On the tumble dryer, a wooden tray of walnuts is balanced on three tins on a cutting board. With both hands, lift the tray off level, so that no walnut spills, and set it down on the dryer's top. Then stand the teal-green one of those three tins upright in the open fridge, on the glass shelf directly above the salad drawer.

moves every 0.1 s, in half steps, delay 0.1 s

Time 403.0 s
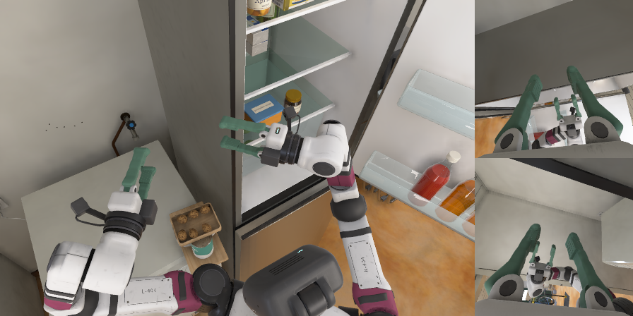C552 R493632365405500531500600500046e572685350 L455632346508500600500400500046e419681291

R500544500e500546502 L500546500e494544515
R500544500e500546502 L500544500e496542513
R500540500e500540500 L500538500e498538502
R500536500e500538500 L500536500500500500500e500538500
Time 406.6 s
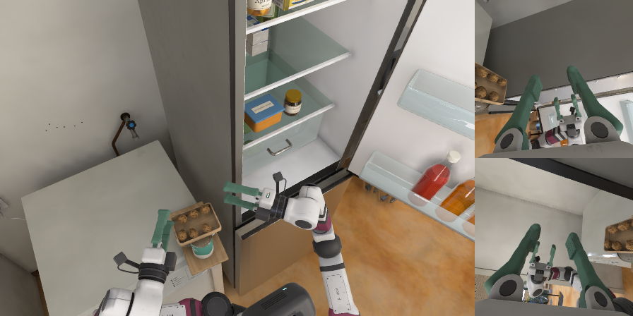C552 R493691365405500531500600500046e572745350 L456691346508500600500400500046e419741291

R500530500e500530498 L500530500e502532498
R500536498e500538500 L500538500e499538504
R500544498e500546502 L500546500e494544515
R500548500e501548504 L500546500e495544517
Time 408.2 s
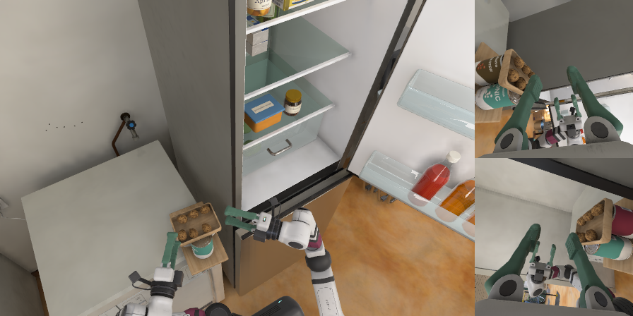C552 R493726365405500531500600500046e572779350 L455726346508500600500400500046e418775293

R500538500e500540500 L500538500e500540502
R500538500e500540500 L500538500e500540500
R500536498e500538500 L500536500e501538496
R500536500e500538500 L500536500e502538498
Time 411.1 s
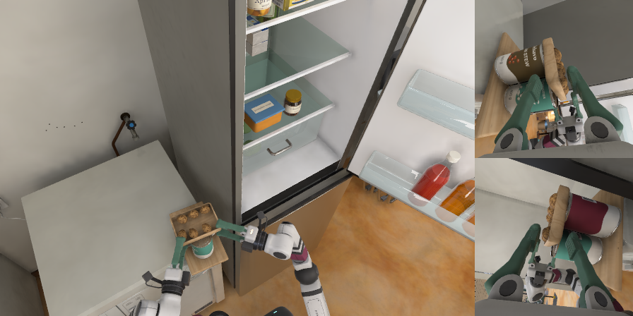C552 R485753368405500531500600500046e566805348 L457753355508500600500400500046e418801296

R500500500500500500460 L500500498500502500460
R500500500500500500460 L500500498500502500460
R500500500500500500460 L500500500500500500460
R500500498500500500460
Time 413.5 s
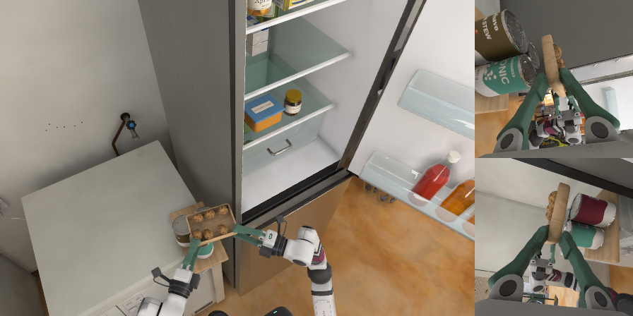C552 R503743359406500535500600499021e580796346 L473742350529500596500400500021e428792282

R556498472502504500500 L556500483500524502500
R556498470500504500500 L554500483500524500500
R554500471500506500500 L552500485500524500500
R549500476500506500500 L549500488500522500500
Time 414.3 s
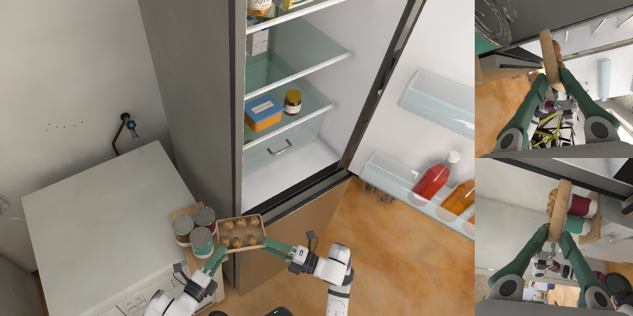C552 R522742350409500542500600499021e596794344 L492742345554500584500400500021e429790282

hold
hold
R500504500 L500504500
R500516500e500516500 L500516500e496518503
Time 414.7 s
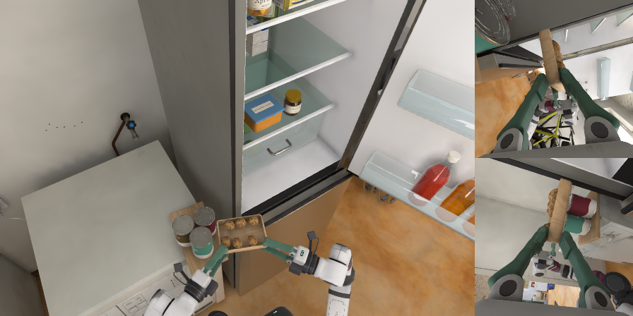C552 R522743350409500542500600499021e596794344 L492743345554500584500400500021e429790282

R500530500e498532500 L500532500e498534502
R498542500e500542500 L500544500e497544505
R500548500e501548504 L500550500502502502500e491548508
R500546500e500546502 L502546500e495546505
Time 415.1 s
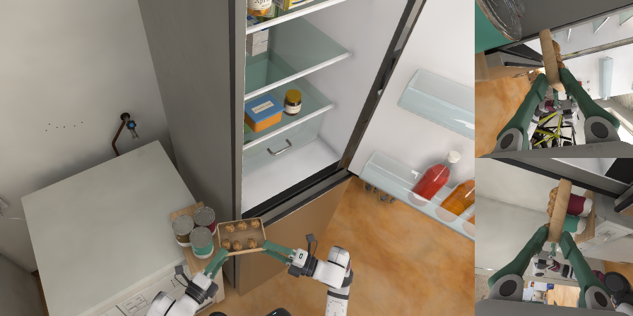C552 R522750350409500542500600500021e596803344 L492750345554499584499400500021e428799283

R500542500e500542500 L502542500e500540500
R500538500500500500500e498538500 L502540500e500540500
R498538500e498538498 L500538500e500540500
R498538500e498538498 L500538500e502538500
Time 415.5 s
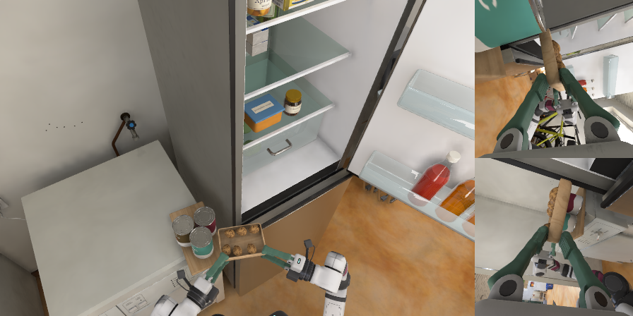C552 R522760350409500542500600500021e596813344 L492760345555499584500400499021e428809283

R500530500e497532496 L502532498e507534495
R500516500e497518494 L502518498e507522495
hold
L500500500
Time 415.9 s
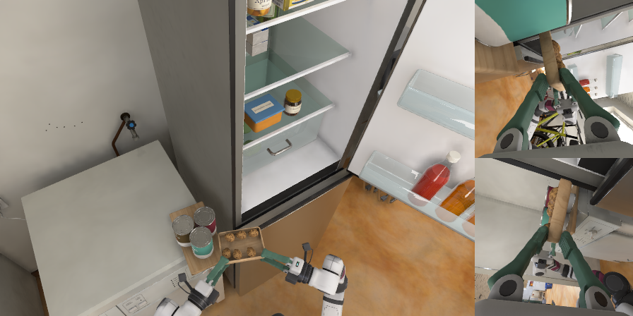C552 R522765350409500541500600500021e596817344 L492765345555499584500400499021e429814282

hold
hold
L502502500500500500500
R505504505500496500500 L507504503
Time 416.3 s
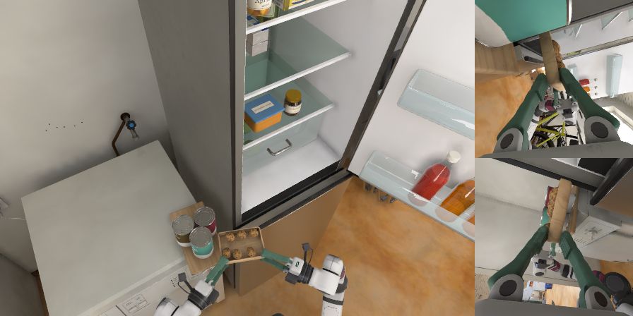C552 R523766350409500541500600500021e596817344 L492766345555499584500400499021e429814283

R511508514500494500500 L515510506500502500500
R519516529500488500500 L526516512
R525522540500484500500 L535524514500504500500
R526526546500482500500 L539528518502504498500
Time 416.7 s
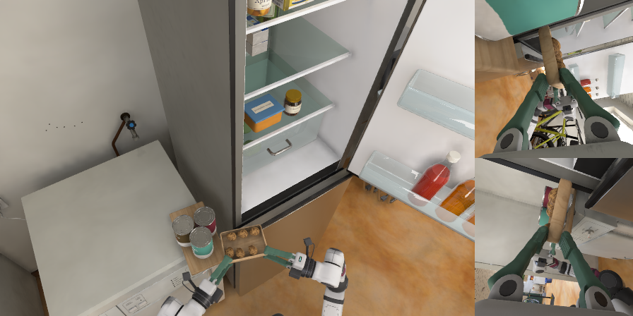C552 R527770357405501531501600500021e598824346 L498770348556499583499400500021e430813282

R524526547502484498500 L537530518
R515530542502488498500 L527532518
R508534535500492498500 L517536515502500498500
R496534525500498498500 L504536513502494498500
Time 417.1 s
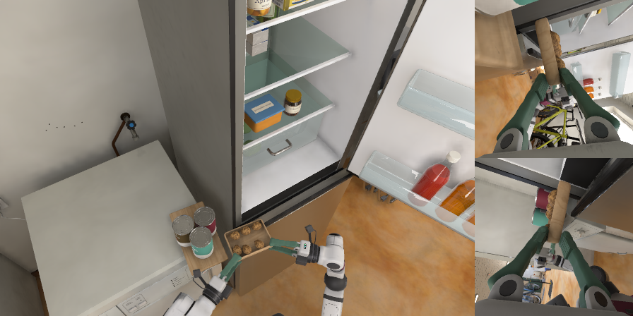C552 R531777365402503522503600501021e599832349 L503778352555497584497400499021e429813283

R490530514500504498500 L493532509500490500500
R485520505 L487522504500488500500
R482512501500504500500 L480514503500486500500
R479506495500504500500 L478506500500488500500
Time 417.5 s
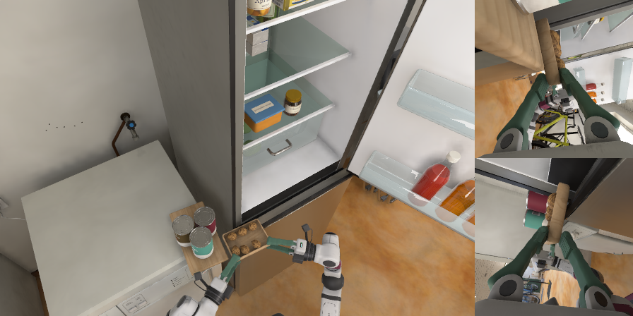C552 R527781366403503525504600502021e598836351 L500782353548497588496400498021e428815283

R476500490500504500500 L473502496500490500500
R471498487500506500500 L470500493500492500500
R469498485500506500500 L466500491500492500500
R465500486500504500500 L464500490500494500500
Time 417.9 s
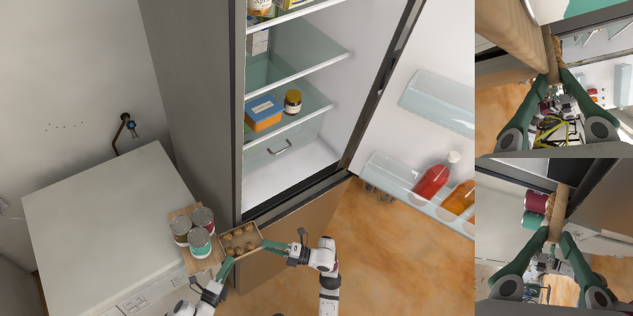C552 R522781364404503529504600501021e595835351 L494782352544497590496400498021e424819285

R463500484500504500500 L462500490498494500500
R461500482500506500500 L460500489498492500500
R460500480500506500500 L458500489500492500500
R458500481500506502500 L458500489500490502500
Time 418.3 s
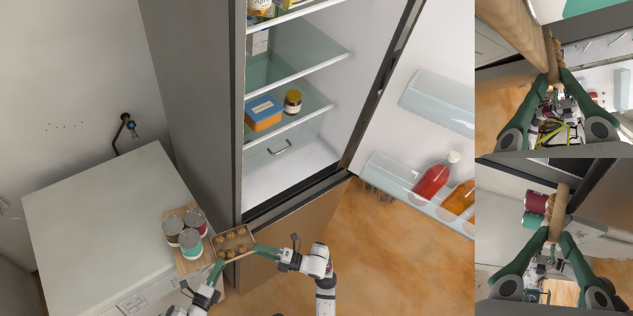C552 R514781360406503534504600501021e589833351 L484782349539497592496400499021e420823292

R459502483500506502500 L456500489498488502500
R459502483500506502500 L458500489498486502500
R459504487500506502500 L458502493498486502500
R461506494500504502500 L461502498499486504500
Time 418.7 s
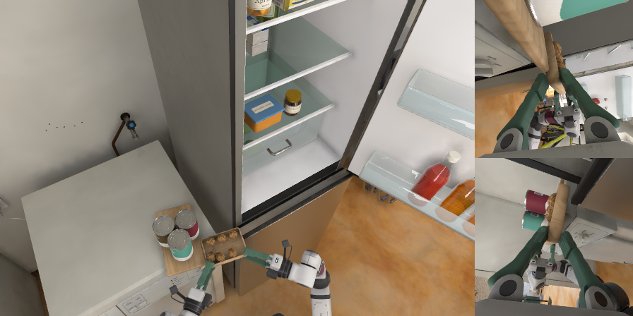C552 R505782356408501539502600501021e582832351 L475782347530499595498400500021e418826295

R464506506498502502500 L464502506499486504500
R471504519498498502500 L473502511500484502500
R476502528500494502500 L484502513500482502500
R481502530500492500500 L488502512500482502500
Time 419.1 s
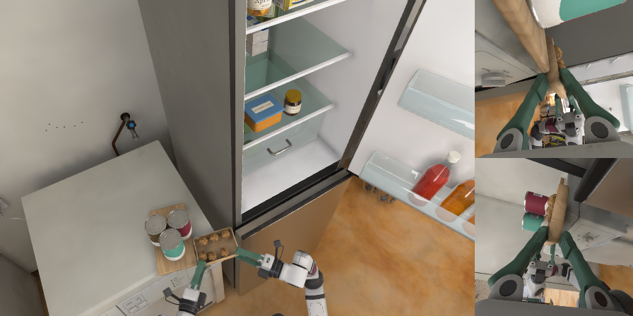C552 R500782360407500537500600500021e577835352 L471783349520500598500400500021e418825293

R480502528500492500500 L488502512500484502500
R476504528500494500500 L486502511500484500500
R476504526500494500500 L485502509500486500500
R477504522500494500500 L485502507500488500500
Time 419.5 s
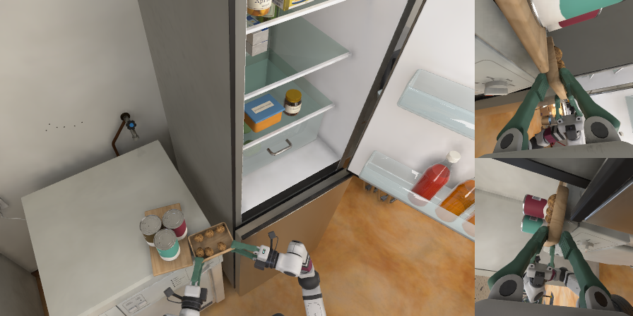C552 R495783366405500530500600500021e573836352 L467783352507501600500400501021e421823287

R479504522500494500500 L487504506500488500500
R483502519500496500500 L489504506502490500500
R486502514500498500500 L491502506500492500500
R488502512500498500500 L492502503500494500500
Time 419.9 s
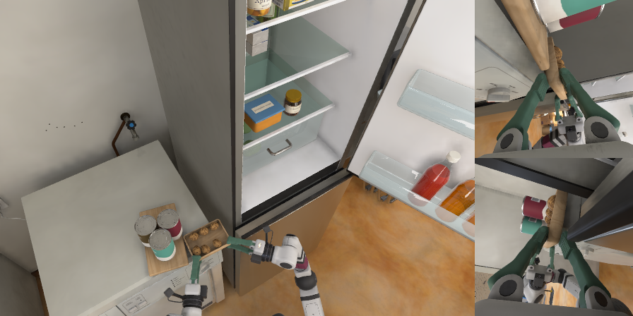C552 R492784369404500526500600500021e571837351 L465783354500500600500400500021e422822285

R491502508 L496502501
hold
hold
R494502503498502500515 L498502498500498498515
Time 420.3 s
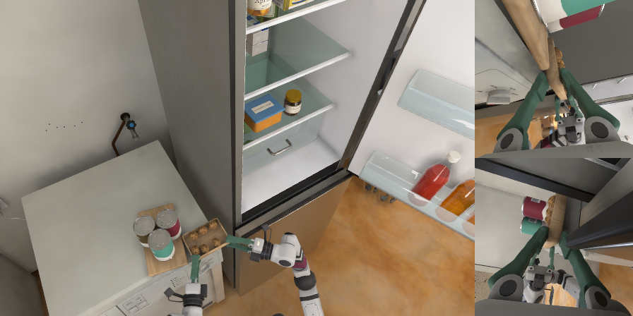C552 R492784370403500526500600500021e570837351 L465784354499500600501400500021e422822285

hold
hold
hold
hold
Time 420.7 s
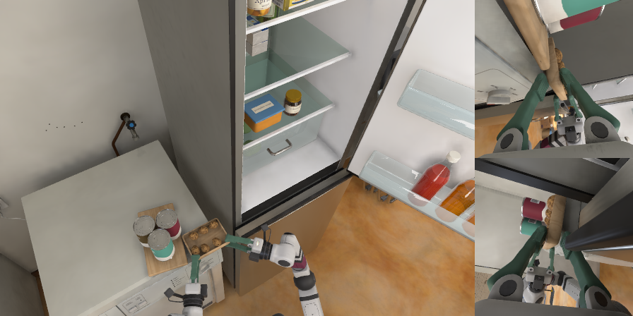C552 R491784370404500526500600500033e570837351 L465784354498500600500400500027e423822284

hold
R504498499 L500500500500502500500
R512500498 L500500490500504500500
R520500497 L501500480500508500500
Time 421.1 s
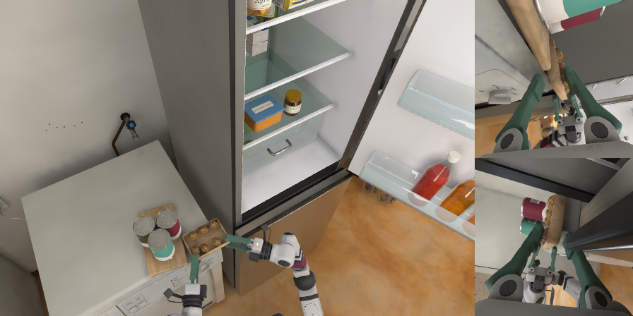C552 R493784370404500527500600500036e571837351 L465784352501500600500400500036e422823285

R529500493 L503498469500516502500
R533498488 L505498467500522500500
R518484485 L511486482498516500500
R499470482 L516472499498506500500
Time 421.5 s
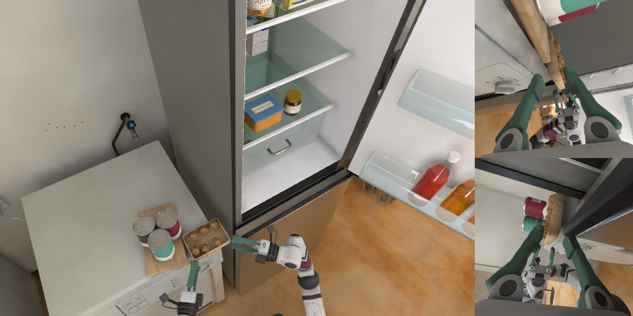C552 R497781367404500527500600499036e575837352 L466782347513501599500400501036e419826290

R483470483 L518470509500502500500
R476480490 L517478517
R476490500 L506488523
R479496508 L494496525
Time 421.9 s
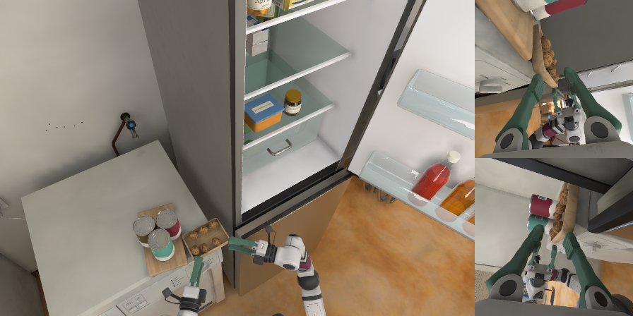C552 R494778365404500527500600500036e572831350 L469778351514501599500400501036e423821284

R482500515 L486500525
R485500519 L484500523
R489500516 L487500518
R492500513 L490500514
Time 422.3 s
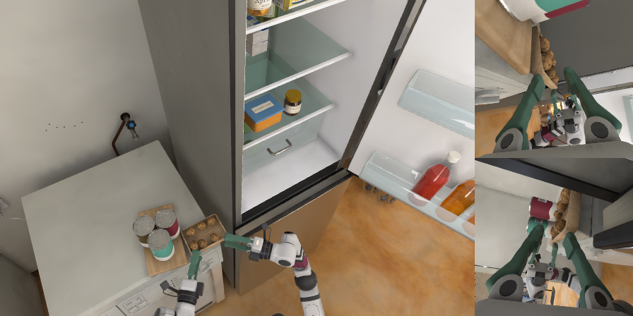C552 R490778369404500526500600499036e570831349 L466778356514501599500400501036e421822291

R499498506 L497500496
R506496501 L504500477500498500500
R513494496 L503498457500494500500
R517494495 L498500450498490500500
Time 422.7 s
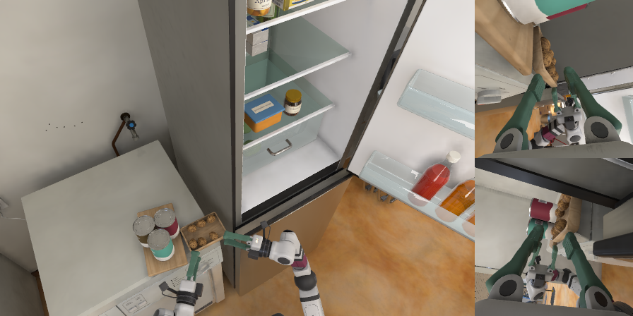C552 R492777369404500527500600500036e570830349 L466777350511501599500400501036e422822286

R517494495 L479502457494482501500
R517494495 L460502468492476499500
R515494495 L451502476492480499500
R513494496 L450502480494484501500
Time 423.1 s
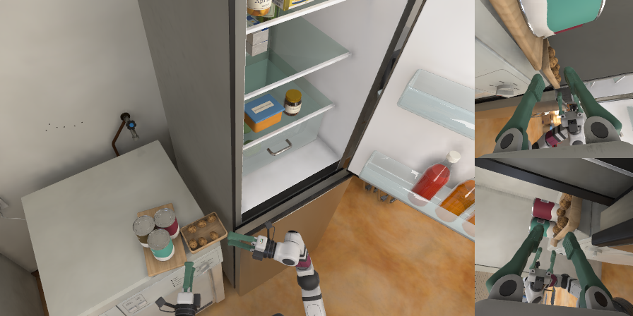C552 R495775368404500527500600500036e573829350 L458778343497505600500400505036e425822278

R508496499 L459502487
R506498499 L474500492
R502500500 L486500498
hold
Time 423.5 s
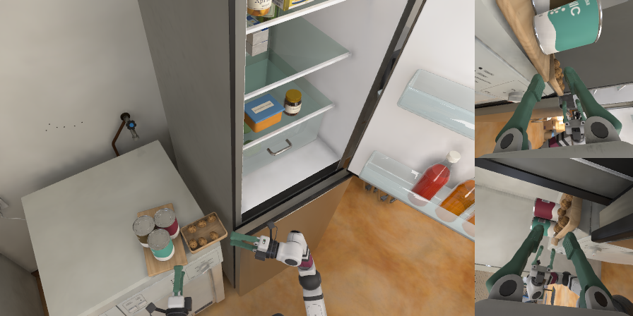C552 R496775368404500527500600500036e574829350 L452778341494506600500400506036e423824280

hold
hold
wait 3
R498500500
hold
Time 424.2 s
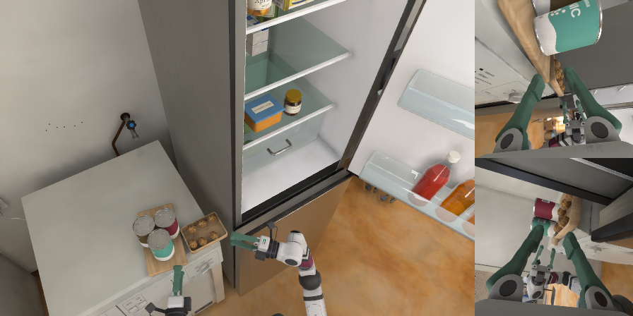C552 R496775368404500527500600500036e574829350 L452778341493506600500400506036e423824280

hold
hold
L499498506
L494498513
L491498522
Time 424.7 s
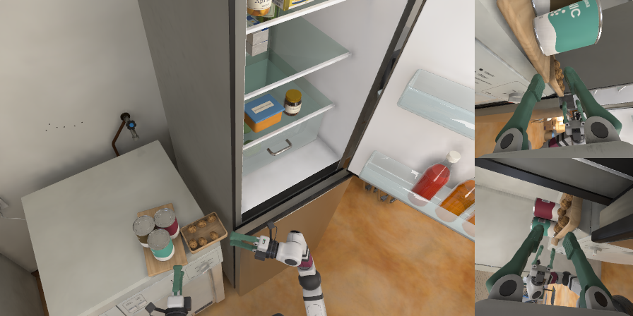C552 R496775368404500527500600500036e574829350 L451778342493506600500400506036e423824281

L490498526
L490498528
L490500528
L492500524
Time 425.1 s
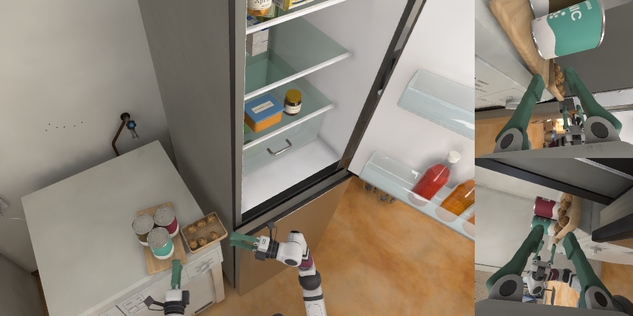C552 R496775368404500527500600500036e574829350 L449778348493507600500400507036e421824286

L495500517
L500496500
L506492485
L508490476
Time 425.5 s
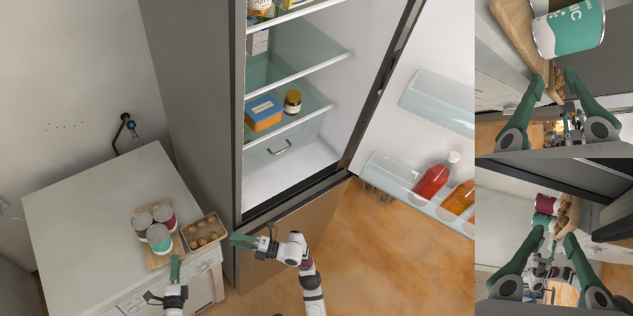C552 R496775368404500527500600500036e574829350 L449777348493507600500400507036e422823285

L509492478
L504496489
hold
hold
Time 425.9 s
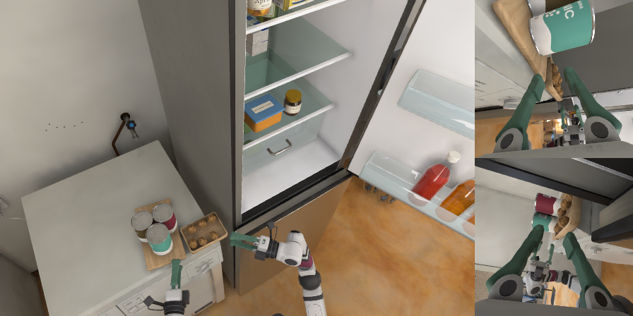C552 R496775368404500527500600500036e574829350 L450776346493507600500400507036e423822282

L500498500
R502494500 L502494500
R502486500e500486500 L502488500e500486500
R500478500e500478502 L500478500e496478503
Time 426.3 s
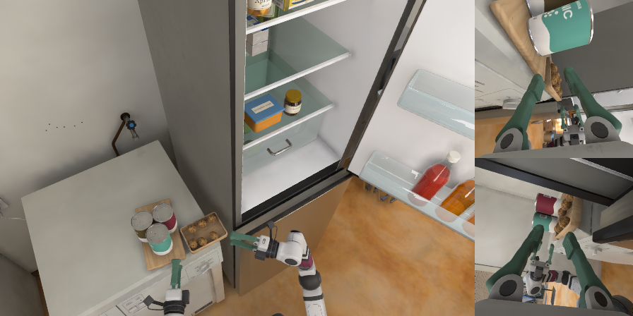C552 R496773368404500527500600500036e574827349 L450773346493506600500400506036e424821281

R500470500e500470502 L500470500e496468503
R500462500e500462500 L500462500e500462500
R500454500e500454498 L500454498e505456495
R500450500e499450496 L500450498e509454490
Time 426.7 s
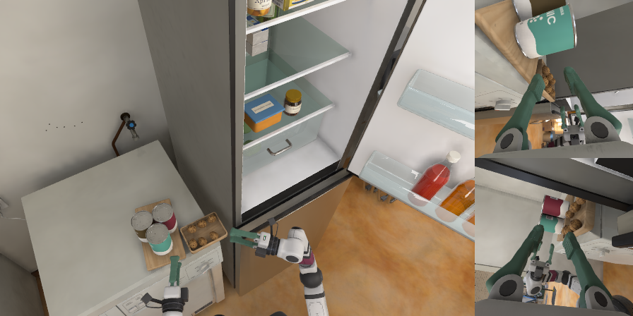C552 R496763368404500527500600500036e574819349 L450764346493507600500400507036e424813281

R502456498e500456498 L500454500e505458495
R502462500e500462500 L502462500e500462500
R500462502e500462500 L500462502e498462500
R500462500e500462500 L500462500e498462502
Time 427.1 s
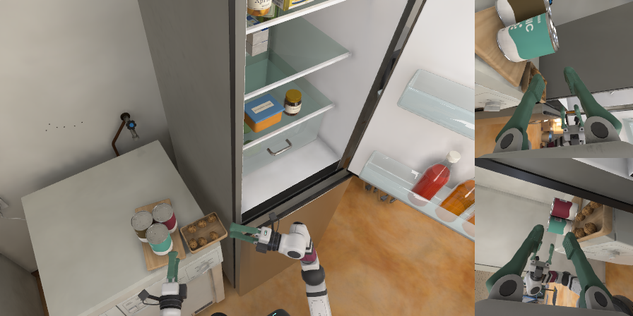C552 R496754368404500527500600500036e574809349 L450755346493507600500400507036e425803280

R500462498e500462500 L500462500e498462500
R500462500e500462500 L500462500e500462500
R500464500e500462500 L500464500e500464500
R500464500e500464500 L502464500e500464500
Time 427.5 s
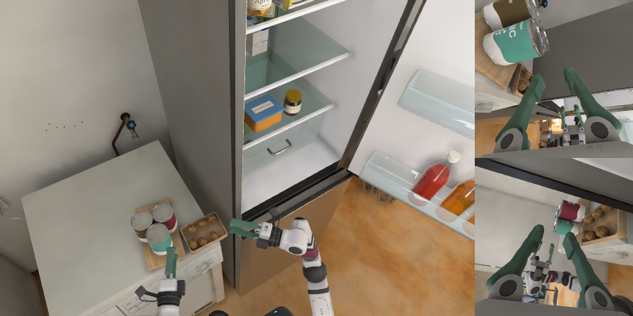C552 R496747368404500527500600500036e574801349 L450748346493507600500400507036e425795280

R500464500e500464500 L502464500e498462500
R500460500e500460500 L500460500e500460500
R500460500e500460500 L500460500e500462500
R500462500e500462500 L500462500e498462500
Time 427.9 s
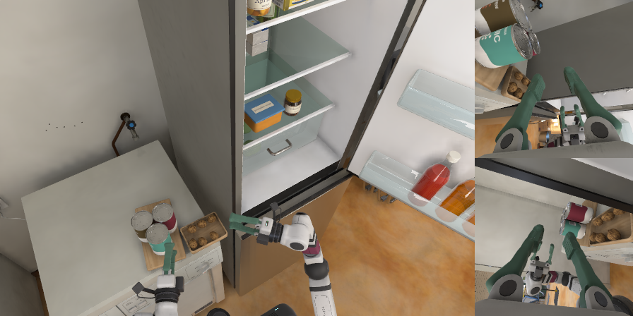C552 R496737368404500527500600500036e574792349 L450738346493506600500400506036e425786280

R502462500e500462500 L500462500e500462500
R500462500e500462500 L500462500e500462500
R500462500e500460500 L500462498e500462500
R500464500e500464502 L500464500e498464500
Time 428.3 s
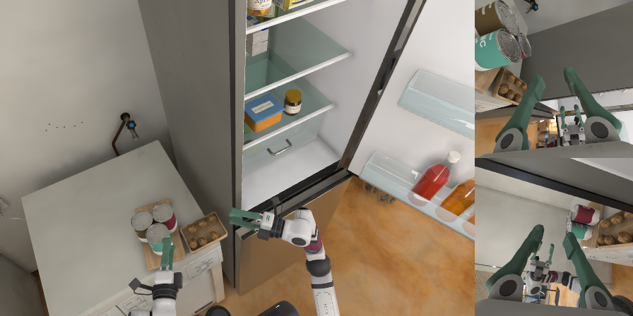C552 R496730368404500527500600500036e574784349 L450731346493507600500400507036e425778280

R500464500e500464500 L500464500e498464500
R500464500e500464500 L502464500e500464500
R500464500e500464500 L502464500e498464500
R502462500e500462500 L500462500e500462500
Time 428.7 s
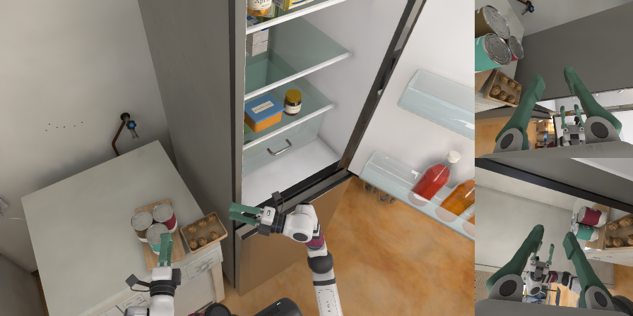C552 R496721368404500527500600500036e574776349 L450721346493506600500400506036e425769281

R502464500e500464500 L500462500e500464500
R500464500e500464500 L500464500e500464500
R500464500e500464500 L500464500e498464500
R500470500e500470502 L500470500e495468505
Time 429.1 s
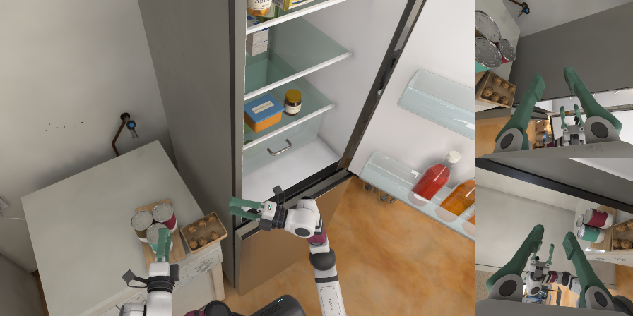C552 R496713368404500527500600500036e574767349 L450713346493507600500400507036e425761281

R500480500e501478506 L500478500e489476510
R500488500 L500488500e493486505
Le498494500
hold
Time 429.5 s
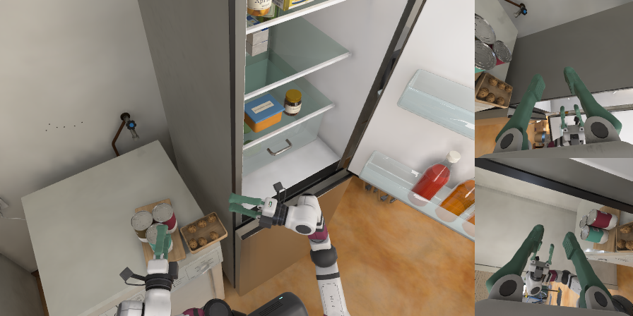C552 R496711368404500527500600500036e574765350 L450711346493506600500400506036e423758282

hold
L500496500
R500492500e500492500 L500492500e502492498
R500482500e500482500 L500484500e500484500
R500474498e500474500 L500474498e498474500
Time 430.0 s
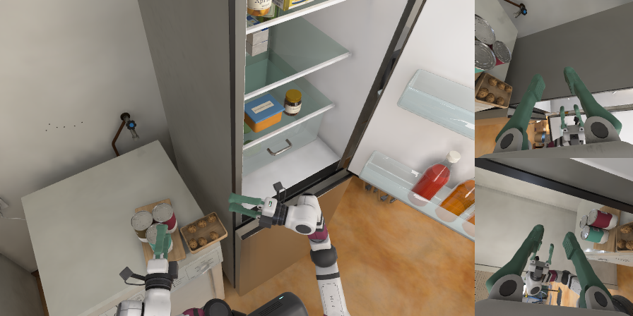C552 R496709368404500527500600500036e574763349 L450709346493506600500400507036e423756282

R502466498e500466500 L502466498e498466500
R502460500e500460500 L502460500e500460498
R500452502e500452498 L500452500e505454493
R500448500e499448496 L500448500e509452490
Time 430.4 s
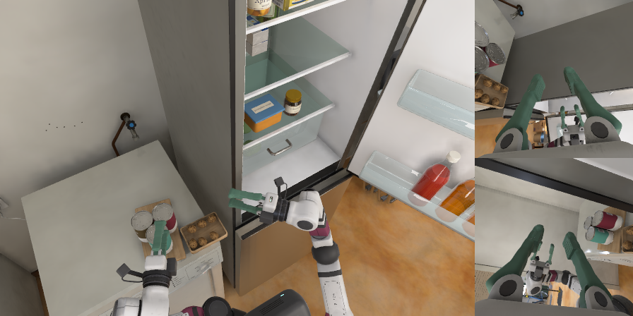C552 R496701368404500527500600500036e574753349 L450702346493507600500400507036e424747281

R500454498e500454498 L500454500e505456495
R502464500e500464500 L502462500e498464500
R500464502e500464502 L500464500e498464502
R500460502e500460500 L500462500e500462500
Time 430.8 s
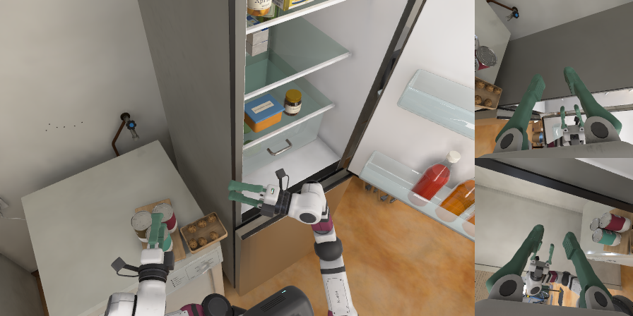C552 R496691368404500527500600500036e574744349 L450692345493507600500400507036e425738281

R500460498e500460500 L500462500e500462500
R500464498e500464500 L500462500e500462500
R500464500e500464500 L500464500e500464500
R500464502e500464500 L500464500e500464500
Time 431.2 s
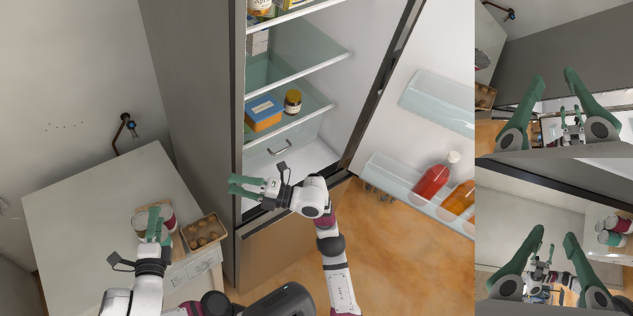C552 R496683368404500527500600500036e574736349 L450683346493507600500400507036e425730280

R502464500e500464500 L500464500e500462500
R502464498e500464500 L502462500e500462500
R500462500e500462500 L502462500e498462500
R500460500e500460500 L500460500e500460500
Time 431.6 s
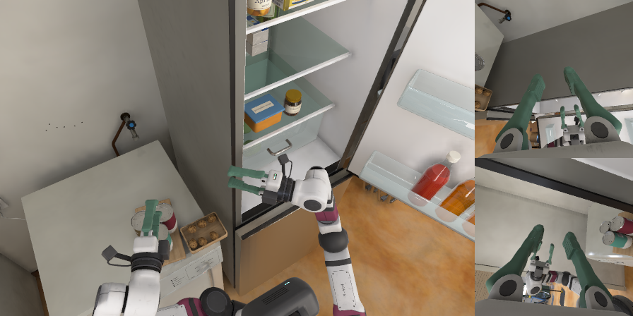C552 R496675368404500527500600500036e574727349 L450675346493506600500400507036e425721280

R500462500e500462500 L500462500e498462500
R500462500e500460500 L500462500e500462500
R500464500e500462500 L500464500e498464500
R500462500e500462500 L500462500e500462500
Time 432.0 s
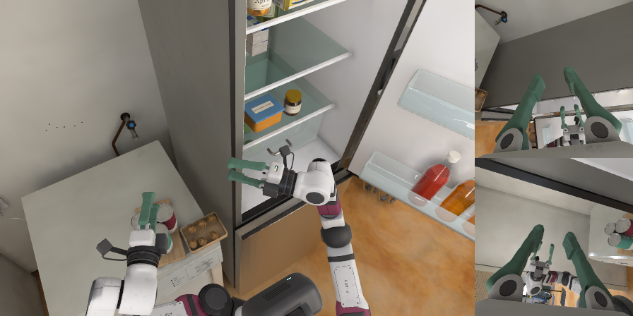C552 R496665368404500527500600500036e574719349 L450666346493507600500400507036e425713281

R500462500e500462500 L500462500e500462500
R502462500e500462500 L500464500e500462500
R502462500e500462500 L502462498e500462500
R500462500e500462500 L502460498e500460500
